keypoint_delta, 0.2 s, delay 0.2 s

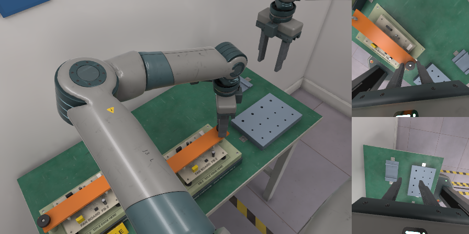R 270 617 730, 0 100 0, 61 0 -79, 60. L 91 683 516, 0 100 0, 4 0 100, 43. Base. Camera 819, -6 77 64, 100 7 0

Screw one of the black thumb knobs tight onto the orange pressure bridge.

R500500500 L500500501523500469476499529 B500500500
